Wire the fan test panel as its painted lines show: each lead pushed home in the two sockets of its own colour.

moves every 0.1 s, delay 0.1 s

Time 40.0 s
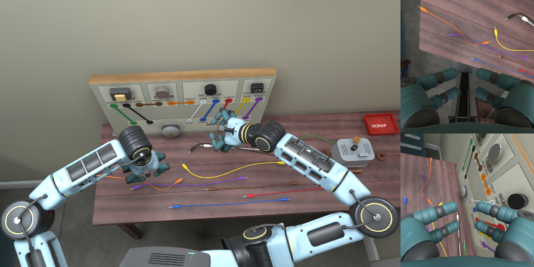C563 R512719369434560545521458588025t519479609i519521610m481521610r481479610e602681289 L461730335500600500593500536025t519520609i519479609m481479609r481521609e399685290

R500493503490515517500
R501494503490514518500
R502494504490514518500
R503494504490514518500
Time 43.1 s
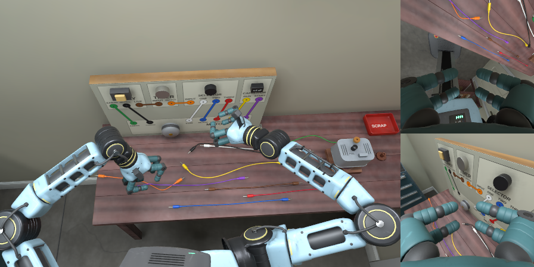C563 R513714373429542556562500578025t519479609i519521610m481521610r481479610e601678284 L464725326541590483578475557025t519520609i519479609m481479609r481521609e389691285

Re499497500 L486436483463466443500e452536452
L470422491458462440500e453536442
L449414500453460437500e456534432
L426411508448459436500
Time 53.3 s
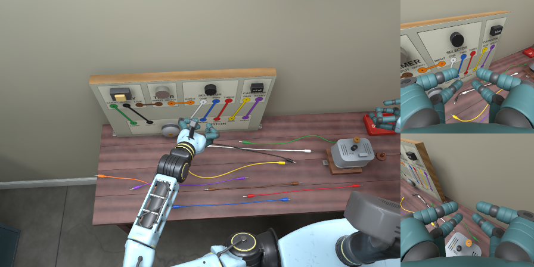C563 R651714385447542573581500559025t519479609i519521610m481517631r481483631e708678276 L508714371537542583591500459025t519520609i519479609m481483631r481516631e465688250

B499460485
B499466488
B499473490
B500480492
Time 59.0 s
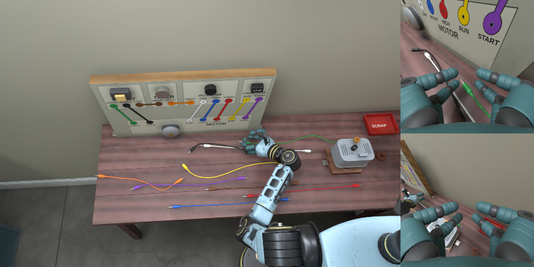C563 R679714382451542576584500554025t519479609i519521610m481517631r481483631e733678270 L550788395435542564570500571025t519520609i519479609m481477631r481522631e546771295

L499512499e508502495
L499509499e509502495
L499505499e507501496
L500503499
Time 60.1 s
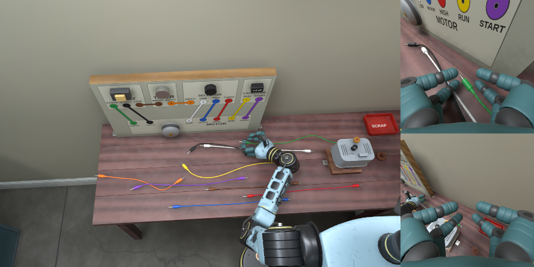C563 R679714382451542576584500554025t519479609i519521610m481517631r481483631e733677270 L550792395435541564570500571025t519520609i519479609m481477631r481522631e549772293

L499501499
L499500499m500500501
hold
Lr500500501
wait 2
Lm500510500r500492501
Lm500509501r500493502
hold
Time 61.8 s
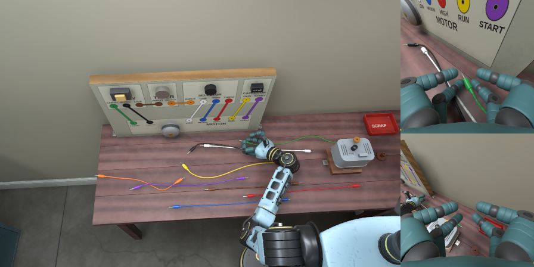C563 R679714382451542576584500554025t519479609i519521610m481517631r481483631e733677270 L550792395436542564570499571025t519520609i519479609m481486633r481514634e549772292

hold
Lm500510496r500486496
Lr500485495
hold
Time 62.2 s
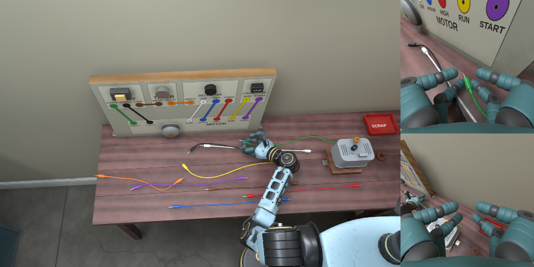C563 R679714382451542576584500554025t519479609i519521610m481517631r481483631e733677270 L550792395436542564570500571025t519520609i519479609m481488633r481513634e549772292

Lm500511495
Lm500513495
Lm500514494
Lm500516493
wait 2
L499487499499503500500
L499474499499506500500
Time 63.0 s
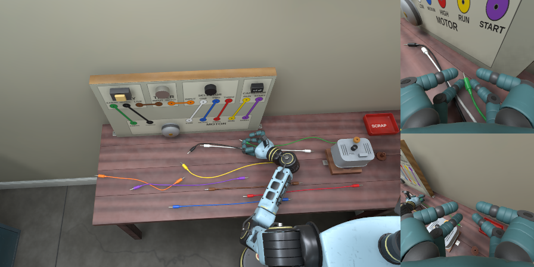C563 R679714382451542576584500554025t519479609i519521610m481517631r481483631e733677270 L550792395436542564571500571025t519520609i519479609m481488633r481512634e548772292

L498470499500512500500
L498475498500517500500
L498484498500521500500e467498484
L498490499499522500500
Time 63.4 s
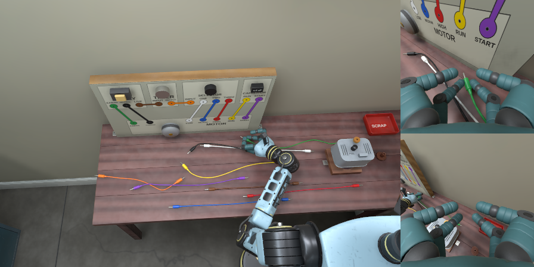C563 R679714382451542576584500554025t519479609i519521610m481517631r481483631e733677270 L550784395445543572579500561025t519520609i519479609m481488633r481512634e542772288

L499495499500520500500
L499497499500515499500
L500499499500510499500
hold
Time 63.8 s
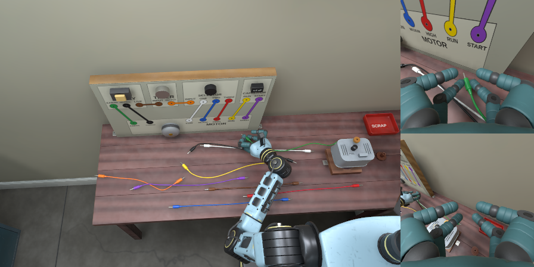C563 R679714382451542576584500554025t519479609i519521610m481517631r481483631e733678270 L550782395459543581589500545025t519520609i519479609m481488633r481512634e535771285

hold
L499500499500501500500
hold
hold
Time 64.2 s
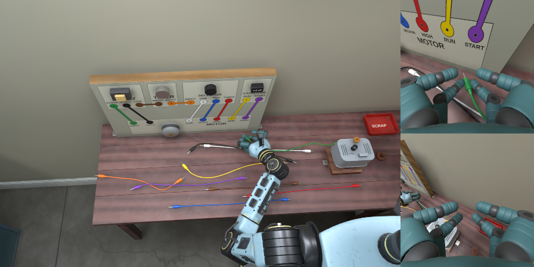C563 R679714382451542576584500554025t519479609i519521610m481517631r481483631e733678270 L550782395464543582591500540025t519520609i519479609m481488633r481512634e532770284

hold
B500504500
B499512500
B498520500
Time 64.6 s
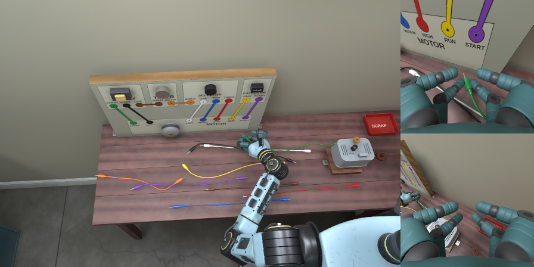C563 R679714382451542576584500554025t519479609i519521610m481517631r481483631e732677270 L550782395463543582591500540025t519520609i519479609m481488633r481512634e532770284

B498528500
B497536500
B496543500
B496548501
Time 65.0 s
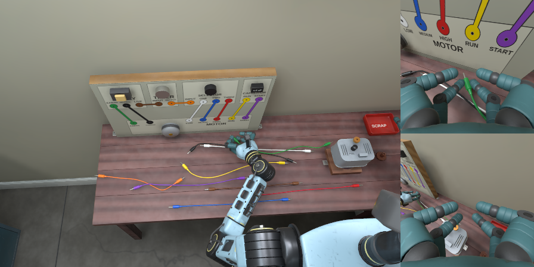C563 R664714380451542576584500554025t519479609i519521610m481517631r481483631e720677268 L535783393464543582591500540025t519520609i519479609m481488633r481512634e520770282

B496554501
B495559500
B495563500
B494565501
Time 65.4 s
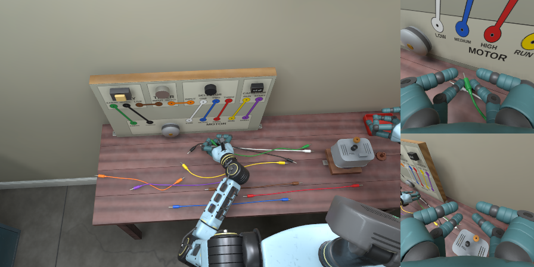C563 R640714377451542576584500554025t519479609i519521610m481517631r481483631e697677265 L511783390463543582591500541025t519520609i519479609m481488633r481512634e496770279

B494568501
L500499499 B494569500
B495569500
B494568501
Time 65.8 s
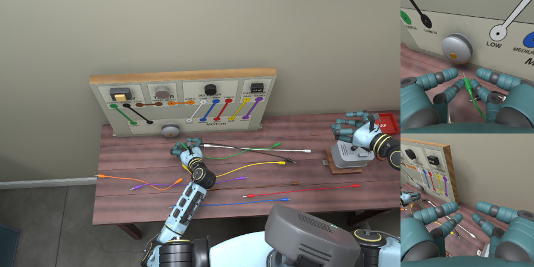C563 R609714374451542576584500554025t519479609i519521610m481517631r481483631e667677262 L480782386463543582591500541025t519520609i519479609m481488633r481512634e467770276

B494567501
B495564500
B495560500
B495556501
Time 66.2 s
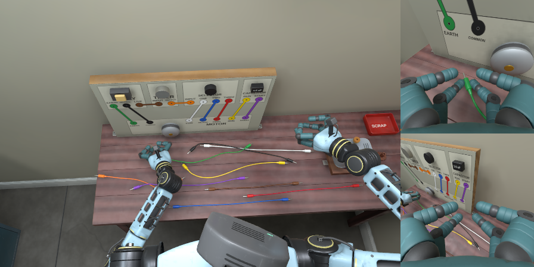C563 R580714370451542576584500554025t519479609i519521610m481517631r481483631e638678258 L451782382463543582591500541025t519520609i519479609m481488633r481512634e437770272

B496550501
B497544500
B497538500
B497531500
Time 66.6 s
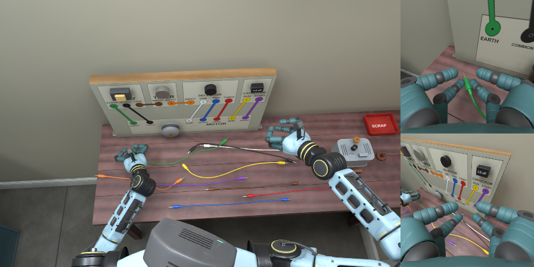C563 R558714367451542576584500554025t519479609i519521610m481517631r481483631e615677256 L429783380463543582591500541025t519520609i519479609m481488633r481512634e415770269

B498522500
B499514500
B500507500
hold
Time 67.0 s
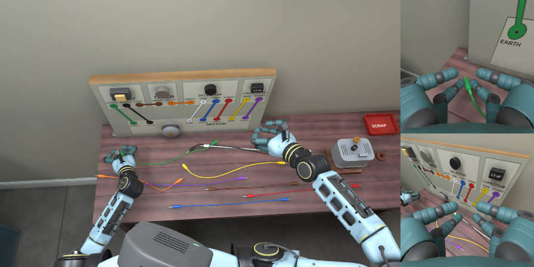C563 R549714366451542576584500554025t519479609i519521610m481517631r481483631e605677254 L420782378463543582591500541025t519520609i519479609m481488633r481512634e404770267

hold
hold
hold
hold
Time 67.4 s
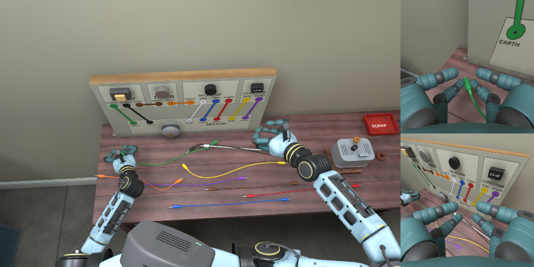C563 R550714366451542576584500554025t519479609i519521610m481517631r481483631e604677254 L421782379463543582591500541025t519520609i519479609m481488633r481512634e404770267

hold
hold
L504494498500506500500
L507488498500512500500
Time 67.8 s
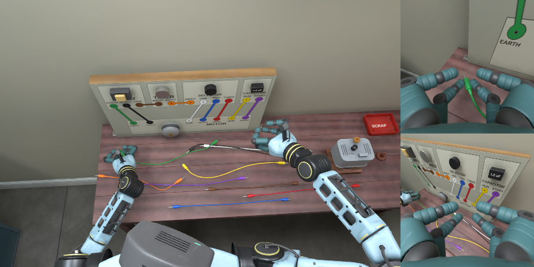C563 R550714366451542576584500554025t519479609i519521610m481517631r481483631e604677254 L421782379463543582591500541025t519520609i519479609m481488633r481512634e404770267

L511483498499518500500
L513480498499521499500
L514477498499523499500
L515476499499524500500e464481504
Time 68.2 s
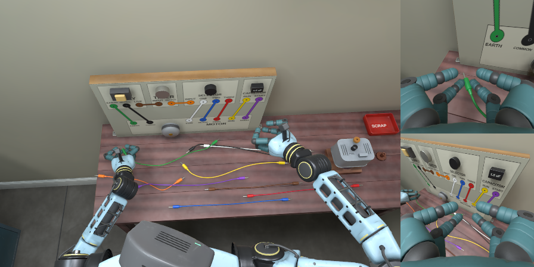C563 R550714366451542576584500554025t519479609i519521610m481517631r481483631e604678254 L425777378479544587597500523025t519520609i519479609m481488633r481512634e398768266

L516476502499525500500
L516476505499526500500
L515476514499526500500
L514476522499525499500
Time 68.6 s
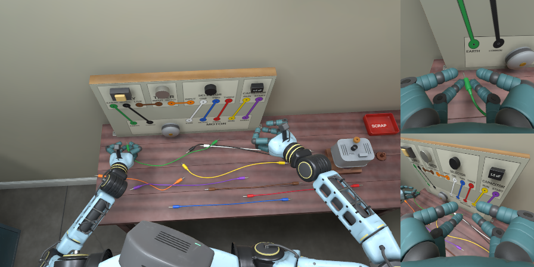C563 R550714366451542576584500554025t519479609i519521610m481517631r481483631e604678254 L431770379504545589600500496025t519520609i519479609m481488633r481512634e387762268

L510480528500520499500
L506485529500514499500
L502490524500508500500
L500494517500504500500
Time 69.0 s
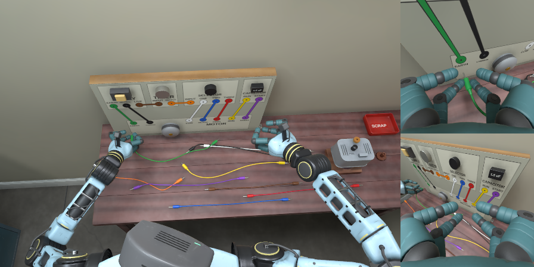C563 R550714367451542576584500554025t519479609i519521610m481517631r481483631e604677254 L435764388522546586597500475025t519520609i519479609m481488633r481512634e381755277

L500498510
hold
hold
hold
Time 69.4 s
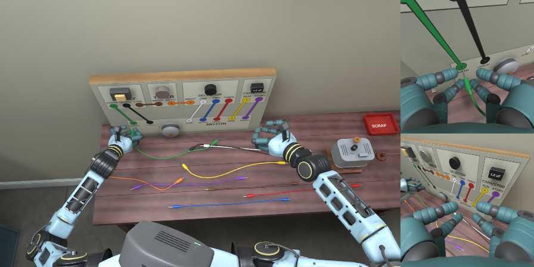C563 R550714366451542576584500554025t519479609i519521610m481517631r481483631e604677254 L435764392524546586596500473025t519520609i519479609m481488633r481512634e381754281

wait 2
L499499501
L499500504e499497505
L500500506
L500500506499500500500
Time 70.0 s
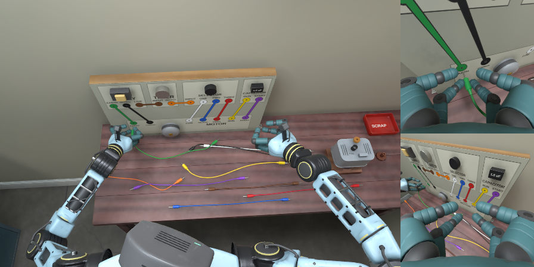C563 R550714366451542576584500554025t519479609i519521610m481517631r481483631e604677254 L435764393524546586596500473025t519520609i519479609m481488633r481512634e381754282

L500500506
L500500506
L499500507
L499499506
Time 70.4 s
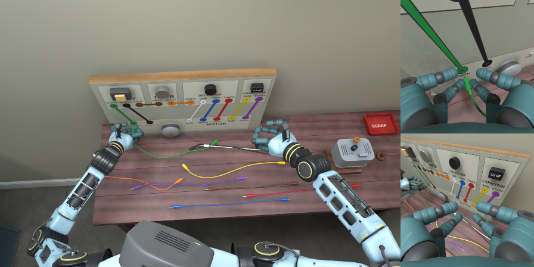C563 R550714366451542576584500554025t519479609i519521610m481517631r481483631e604677254 L435764395524547585596500473025t519520609i519479609m481488633r481512634e382753284

L499499505
L499500504
L499500504
hold
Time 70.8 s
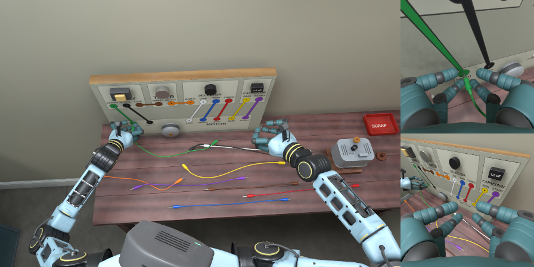C563 R550714366451542576584500554025t519479609i519521610m481517631r481483631e604677254 L435764397524547585596500473025t519520609i519479609m481488633r481512634e383753286

L500499501
hold
hold
hold
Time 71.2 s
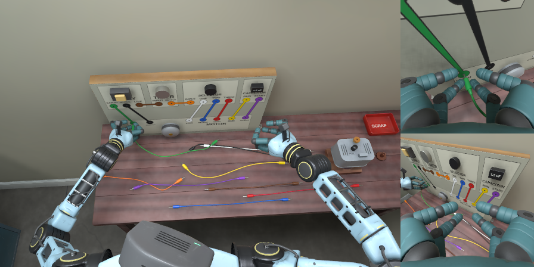C563 R550714366451542576584500554025t519479609i519521610m481517631r481483631e604677254 L435764398524547585596500473025t519520609i519479609m481488633r481512634e383753286

L499500502
L499499504
L499499506
L499500506
L499500506
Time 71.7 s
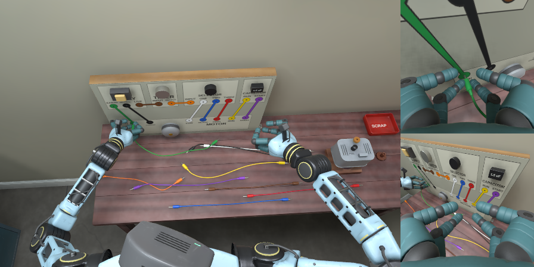C563 R550714366451542576584500554025t519479609i519521610m481517631r481483631e604677254 L435764398524547585596500473025t519520609i519479609m481489632r481512634e383753287

hold
hold
hold
Lm500499500r500491497
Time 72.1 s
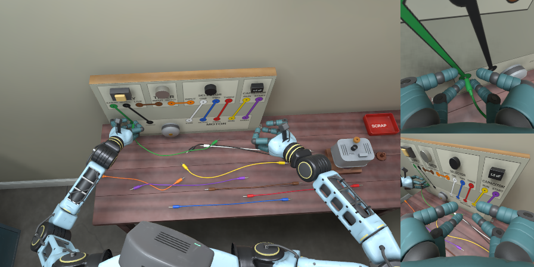C563 R550714366451542576584500554025t519479609i519521610m481517631r481483631e604677254 L434764399524547585596500473025t519520609i519479609m481489632r481513634e384753288

Lm500492500r500503500
Lr500504500
Lm500492499r500505500
Lm500493500r500502500
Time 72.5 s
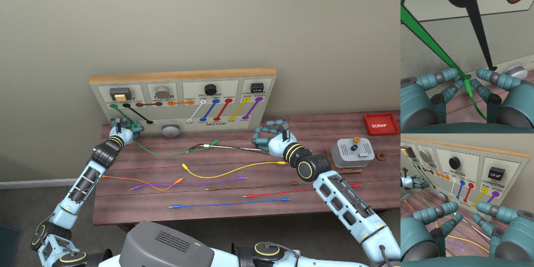C563 R550714366451542576584500554025t519479609i519521610m481517631r481483631e604677254 L435764400524547585596500473025t519520609i519479609m481485631r481515634e384753288

Lm500493502r500499500
Lm500495503
Lm500500502r500498500
Lm500504502
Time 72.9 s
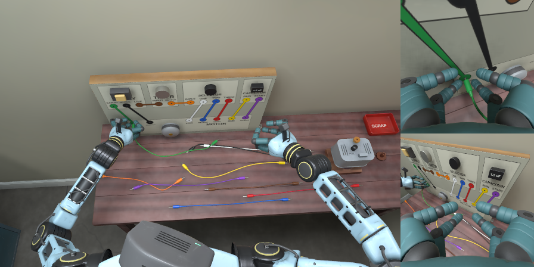C563 R550714366451542576584500554025t519479609i519521610m481517631r481483631e604677254 L435764400524547585596500473025t519520609i519479609m481483632r481515634e384753288

Lm500505501
Lm500505501
Lm500502501r500498500
Lm500498500r500499500
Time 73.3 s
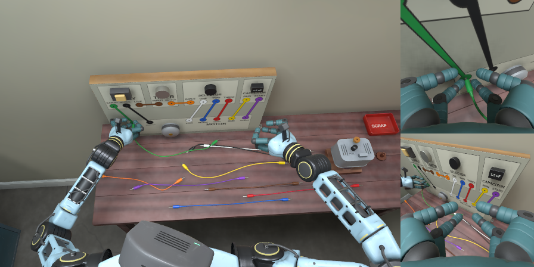C563 R550714366451542576584500554025t519479609i519521610m481517631r481483631e604677254 L434764400524547585596500473025t519520609i519479609m481488633r481515634e384753288

Lm500494500
Lm500493499r500498500
Lm500492499r500503498
Lm500490500r500504498
Lm500491502
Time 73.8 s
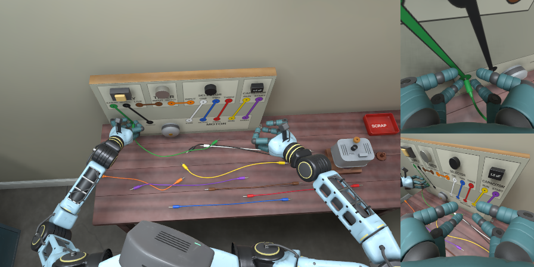C563 R550714366451542576584500554025t519479609i519521610m481517631r481483631e604677254 L435764400524547585596500473025t519520609i519479609m481485631r481514634e384753288

Lm500495503r500501498
Lm500502502
Lm500507501
Lm500507501
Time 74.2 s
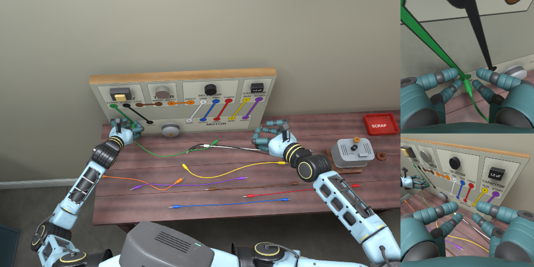C563 R550714366451542576584500554025t519479609i519521610m481517631r481483631e604677254 L435764400524547585596500473025t519520609i519479609m481483632r481517631e384753288

Lm500507501
Lm500502501
Lm500497501
Lm500493500
Lm500493499
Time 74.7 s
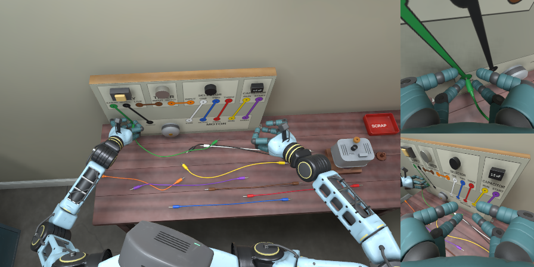C563 R549714366451542576584500554025t519479609i519521610m481517631r481483631e604677254 L434764400524547585596500473025t519520609i519479609m481489633r481517631e384753288

Lm500493499
Lm500493499
Lm500492500
L500500499500499500500m500492502
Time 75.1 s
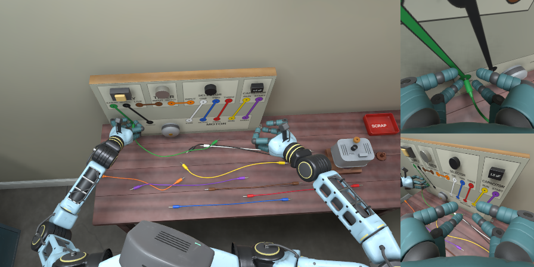C563 R550714366451542576584500554025t519479609i519521610m481517631r481483631e604677254 L435764400524547585596500473025t519520609i519479609m481485631r481517631e384753288

L501501496500494500500m500495503
L501502493500488500500m500501502
L502503490500484500500m500506501
L502502488500481500500m500505500
